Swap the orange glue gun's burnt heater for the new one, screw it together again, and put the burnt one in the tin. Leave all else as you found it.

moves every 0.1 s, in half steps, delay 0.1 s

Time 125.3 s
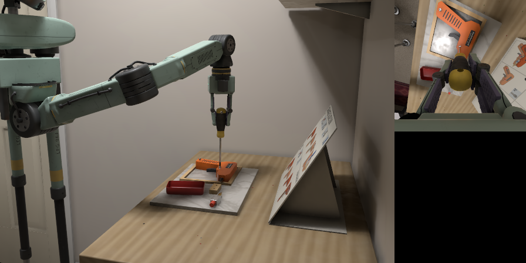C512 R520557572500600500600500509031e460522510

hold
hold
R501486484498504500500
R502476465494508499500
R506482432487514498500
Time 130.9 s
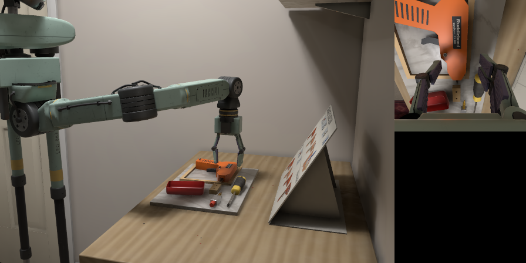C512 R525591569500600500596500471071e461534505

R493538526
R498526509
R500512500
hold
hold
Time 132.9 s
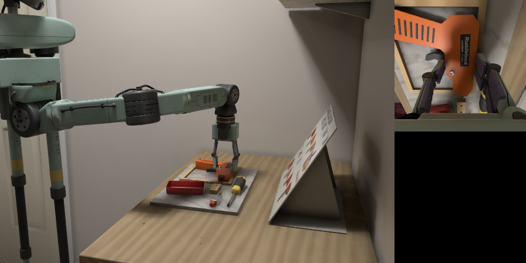C512 R524598574500600500596500471055e462538508

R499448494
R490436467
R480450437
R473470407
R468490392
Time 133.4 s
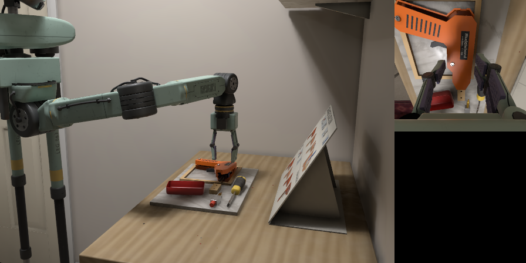C512 R522587568501600500596499471056e459532503

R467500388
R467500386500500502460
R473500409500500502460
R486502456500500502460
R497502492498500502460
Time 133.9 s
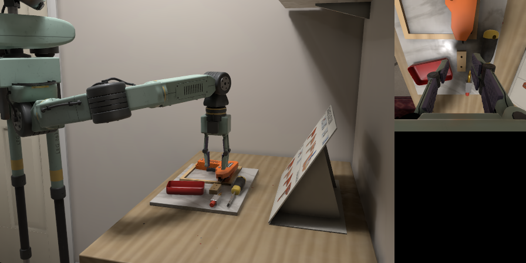C512 R514586541501600501596499471041e446531481

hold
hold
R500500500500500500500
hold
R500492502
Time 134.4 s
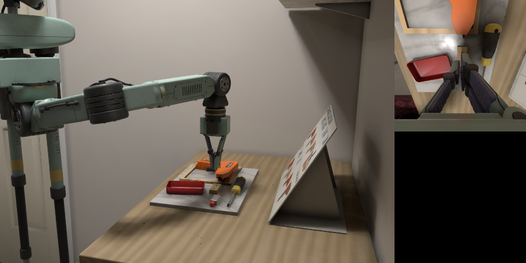C512 R514586540500600500596500471000e445531481

R500472502
R505460517500502498540
R515470550499506496540
R523486583499508496540
R528498597497510494540
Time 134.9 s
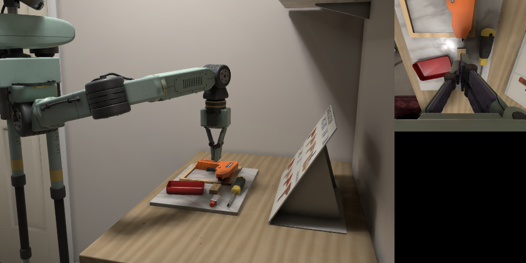C512 R515580544501600500595499469003e447528484

R530504596497508494540
R527520589499506494540
R522532573499504496540
R516534556502502498538
R510524535
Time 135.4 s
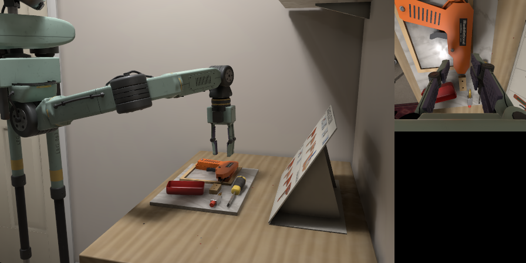C512 R522583567505600498593495463045e458528502

R505512513
hold
hold
hold
R500516500500500500496
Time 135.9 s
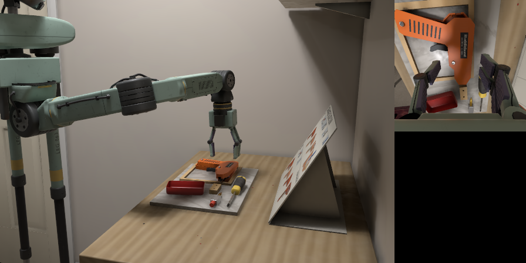C512 R523586572505600498593495463074e460530505

R502534500
R502544500
R502540500500500498500
R502528500
R502520500
